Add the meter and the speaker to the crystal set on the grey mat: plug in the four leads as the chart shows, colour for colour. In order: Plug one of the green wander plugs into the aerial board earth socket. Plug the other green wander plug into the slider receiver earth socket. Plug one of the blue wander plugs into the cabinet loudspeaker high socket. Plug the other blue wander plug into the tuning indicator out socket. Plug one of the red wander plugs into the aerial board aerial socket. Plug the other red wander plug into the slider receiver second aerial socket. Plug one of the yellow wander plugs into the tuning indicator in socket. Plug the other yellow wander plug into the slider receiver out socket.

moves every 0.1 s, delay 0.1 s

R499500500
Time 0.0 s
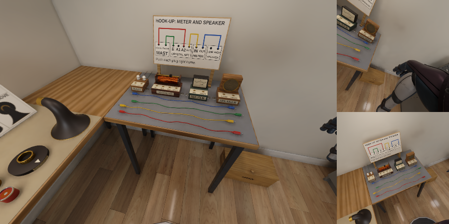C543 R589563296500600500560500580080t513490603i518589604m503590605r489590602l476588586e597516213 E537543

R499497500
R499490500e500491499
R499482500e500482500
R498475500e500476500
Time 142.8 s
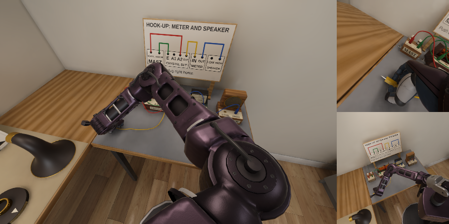C549 R424638347474596500519505598005t514526591i515552592m505537563r491534555l482533550e486558334 E454549

Ri500495500
Ri500495500
Rt500501500i500499500
Rt501507498i501496498m500500498r500500499l500500499
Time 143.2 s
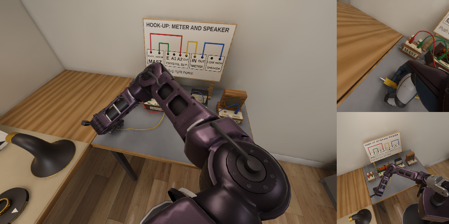C549 R424639347474596500519505598006t514523591i515547592m506537563r491534555l482533550e486558334 E454549

Rt502512495i502492495m500500497r500500497l500500498
Rt501514494i502489493
Rm500500497l501500498
R500498499t501509497i500492497m500500497r500500498l501501498
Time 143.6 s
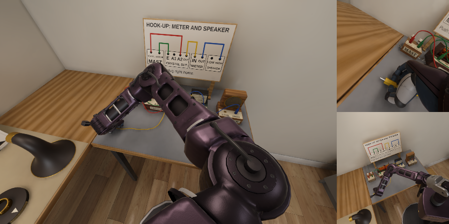C549 R424639346474596500519505598002t515526590i517546590m506537560r491534553l482533548e486558334 E454549

R500495499t502510496i501491496r500500498
R500490499t502509496i501492496m500500497r500500498l500500498
R500485499t501506497i501495497r500500498l500500498
R500484499m500500497r500500498
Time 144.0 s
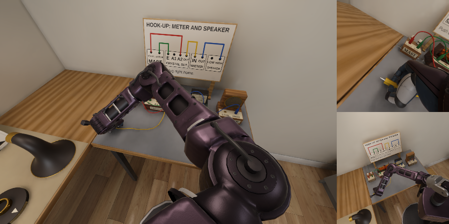C549 R425637346474596500519505598002t514526590i516546591m506537557r492534551l482534546e487557334 E454549

R500486499r500501498l500500498
R500490499m500501498r500501498
R500495499
hold
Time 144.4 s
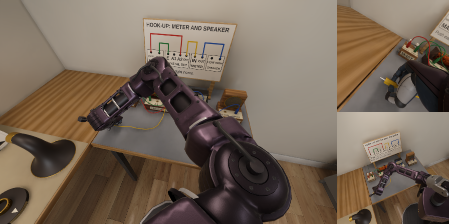C549 R425632346474596500519505598003t514526590i516546591m506537553r492535548l482534544e488554335 E454549

hold
R500499499
R501496499500499500500
R505483501501494499500
R511468503502488498500e519472507
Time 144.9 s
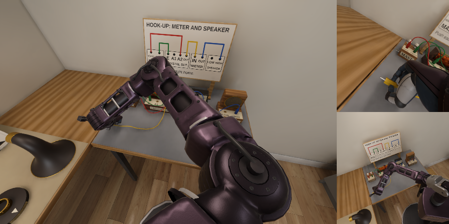C549 R425631346474596500519505598003t514526590i516546591m506538553r492535548l482534544e489553335 E454549

R518456505504483496500
R522452506506480495500i501494497r500501499l500501499
R526455508507479493500t501508496i501493496
R529459509509479491500t502509496i502491496e541471503
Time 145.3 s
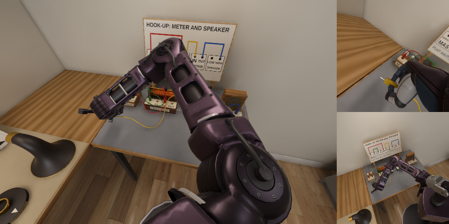C549 R432614349479598500494498600003t514526590i516546591m506538553r492535547l482534543e504538339 E454549

R531466509511480489500t502511495i502490495l500501500e537473500
R531470509513481488500t502512494i502489494
R532475509513483488500t502513493i500488492
R533478509514484488500i502489493e538497498
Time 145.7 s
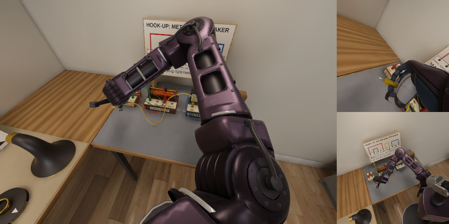C549 R445601354492599512466486593003t514526590i516545591m506538553r492536547l481535543e518529338 E454549

R533482509515485487500t502512494i502490494e537502498
R532485509516486486500t502510495i502491495m500500499r500501500e536506498
R531488508516486486500t502512494i502490494e536510497
R532491508516487486500t502511495i502491495e538515496
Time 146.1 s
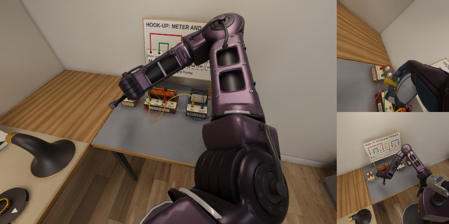C549 R457594358503596529447477582002t515526590i516545591m506538553r492536547l481535543e529530338 E454549

R532493508517487486500t501509496i502493496e540522495
R531496508517488486500t501506498i501496498e538525493
R530499508517488486500t500506497i500495497e537528490
R529501508517488486500t501506497i499495497e539530487
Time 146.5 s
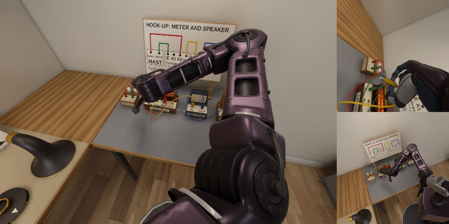C549 R471590363514583554427472562003t515526591i517546591m506538552r492536547l481535543e548540335 E454549

R528503507517488486500e539528485
R527505507517488486500i501494497e536525482
R526508506517487486500t501508496i502493496
R524510506517487486500t501509496i502492496
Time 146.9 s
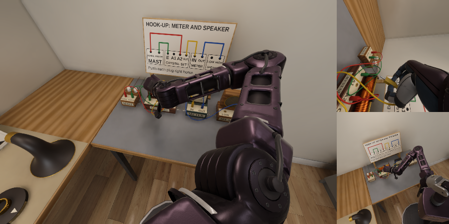C549 R482591366518567572414475544003t515526590i516546591m506538552r492536547l481535543e559548330 E454549

R523513506516486486500t501508496i501493496e531514477
R522516506516486487500t501506498i499495498e526508478
R520520505515486487500
R518523506514486487500
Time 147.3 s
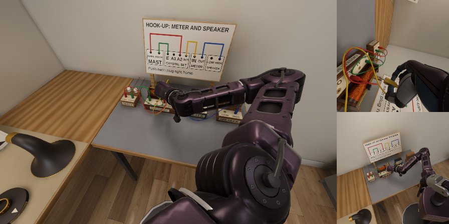C549 R491596369513545588404485522003t515526590i517546591m506538552r492536547l481535543e571555321 E454549

R515525510512487489500t501506497e508500494
R511524514509490492500e500496503
R505521518505493495500
R501515522502497497500
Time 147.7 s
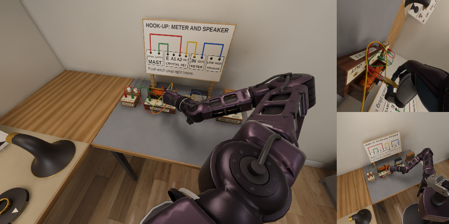C549 R498606374502527596400498502003t515526591i516546591m506538552r492536547l481535543e573555319 E454549

R500509519
R499506513
hold
R499500501
